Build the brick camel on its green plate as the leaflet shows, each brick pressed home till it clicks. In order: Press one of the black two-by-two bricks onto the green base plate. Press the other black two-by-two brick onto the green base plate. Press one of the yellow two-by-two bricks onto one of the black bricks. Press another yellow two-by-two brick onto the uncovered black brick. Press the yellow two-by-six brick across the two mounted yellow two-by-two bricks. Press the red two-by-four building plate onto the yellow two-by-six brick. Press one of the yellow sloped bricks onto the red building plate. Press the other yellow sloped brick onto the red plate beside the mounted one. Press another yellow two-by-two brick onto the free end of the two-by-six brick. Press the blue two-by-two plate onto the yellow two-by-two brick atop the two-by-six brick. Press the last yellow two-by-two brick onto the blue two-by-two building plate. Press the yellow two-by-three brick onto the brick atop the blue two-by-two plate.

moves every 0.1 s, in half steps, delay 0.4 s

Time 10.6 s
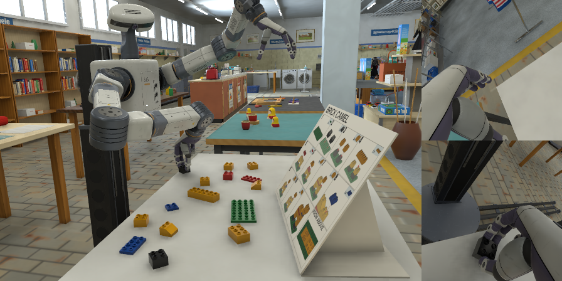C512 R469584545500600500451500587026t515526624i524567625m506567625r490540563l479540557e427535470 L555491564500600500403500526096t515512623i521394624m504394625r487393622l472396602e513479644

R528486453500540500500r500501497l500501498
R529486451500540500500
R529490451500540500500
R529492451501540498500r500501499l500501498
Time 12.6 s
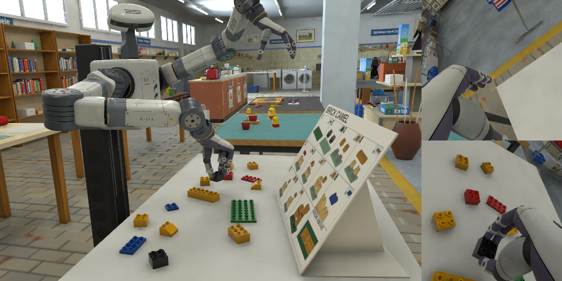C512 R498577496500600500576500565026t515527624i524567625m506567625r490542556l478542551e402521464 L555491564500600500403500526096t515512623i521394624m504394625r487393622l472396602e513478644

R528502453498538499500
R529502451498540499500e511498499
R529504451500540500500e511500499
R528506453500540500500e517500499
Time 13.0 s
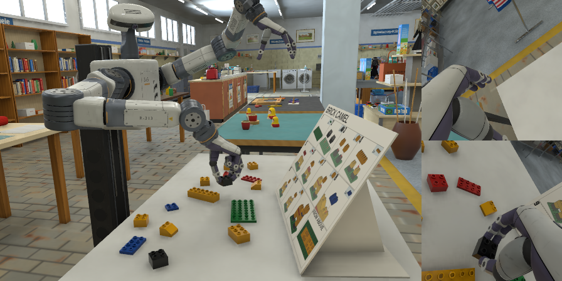C512 R504577486500600500591500541026t515527624i524567625m506567625r490542556l478542551e402521464 L555491564500600500403500526096t515512623i521394624m504394625r487393622l472396602e513478644

R525510456500536500500e515506501
R524510460498532499500
R516512470498524499500
R510514482498516499500
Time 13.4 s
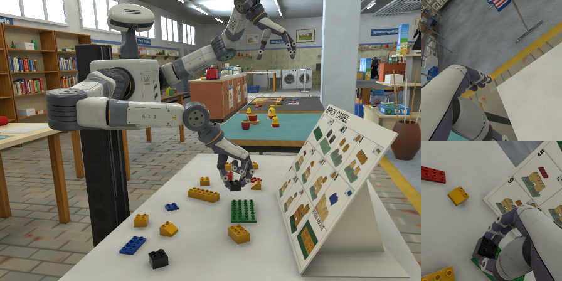C512 R510578476500600500599500514026t515527624i524567625m506567625r490542556l478542551e404521464 L555491564500600500403500526096t515512623i521394624m504394625r487393622l472396602e513478644

R504516493
R503516499500502500500
R500512500
R500508500
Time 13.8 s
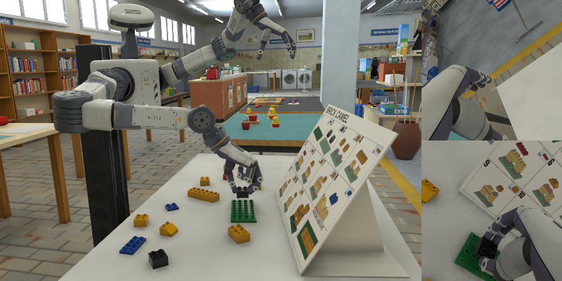C512 R514580469500600500600500494026t515527624i524567625m506567625r490542556l478542551e408522464 L555491564500600500403500526096t515512623i521394624m504394625r487393622l472396602e513478644

hold
R500502500
hold
hold
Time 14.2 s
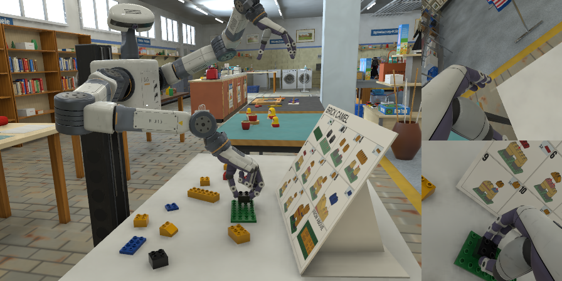C512 R515583468500600500600500491026t515527624i524567625m506567625r490542556l478542551e409523464 L555491564500600500403500526096t515512623i521394624m504394625r487393622l472396602e513478644

R498504499500502500500
R494506498502504501500
R494508498
R498506499
R501504503
R503502503
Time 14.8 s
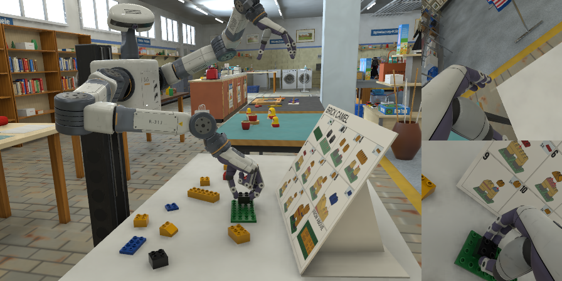C512 R514583468500600500600500491026t515527624i524567625m506567625r490542556l478542551e409523465 L555491564500600500403500526096t515512623i521394624m504394625r487393622l472396602e513478644

R501502504
R497500501
hold
R499502496
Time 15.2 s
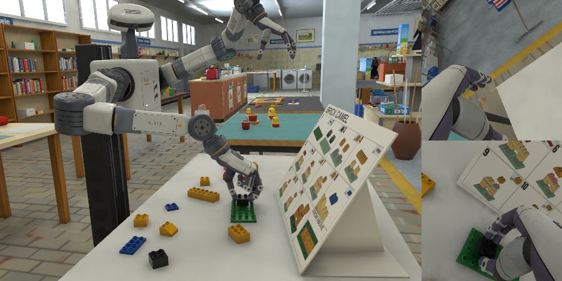C512 R514585468500600500599500490026t515527624i524567625m506567625r490542556l478542551e408524465 L555491564500600500403500526096t515512623i521394624m504394625r487393622l472396602e513478644

R501506498
R502510501
R501516503
R500520500500500500500
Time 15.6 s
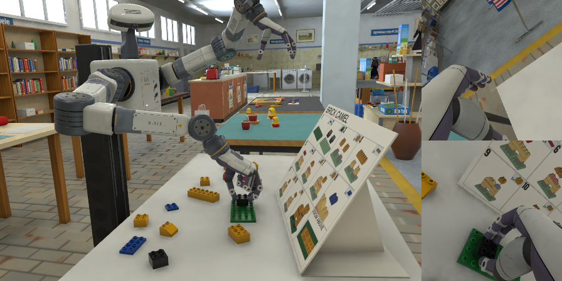C512 R514585469500600500599500490026t515527624i524567625m506567625r490542556l478542551e408524465 L555491564500600500403500526096t515512623i521394624m504394625r487393622l472396602e513478644

R500524500
R500526500
hold
hold
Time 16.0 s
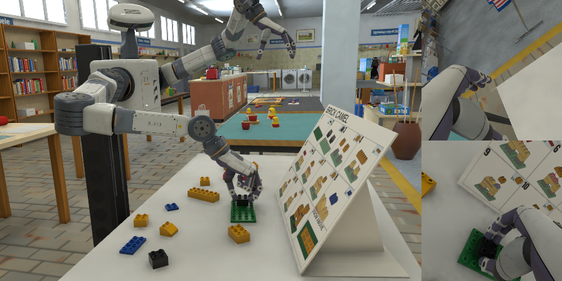C512 R514585468500600500599500490025t515526624i524566625m506567625r490542556l478542551e408524465 L555491564500600500403500526096t515512623i521394624m504394625r487393622l472396602e513478644

hold
R500522500
R500518500
R500512500
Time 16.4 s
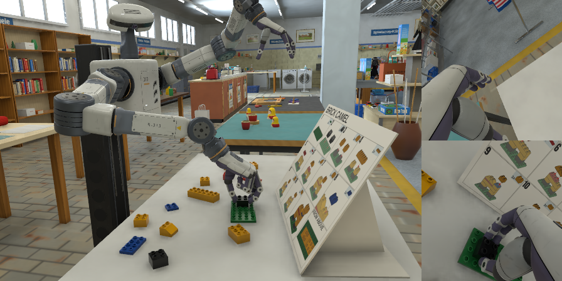C512 R514586468501600500599499489025t515526624i523566625m506566624r490542556l478542551e408524465 L554491565500600500403500526096t515512623i521394624m504394625r487393622l472396602e513478644

R499508502t503528491i498486496m500488496
R499504502t501510498i499495499m500496499
R499502502t500499500i500501500m500501500
R500500500t500497500i500503500m500503500
R500498500t500495500i500505500m500504500
R500490500t500491500i500510500m500510500r500500503l501498503
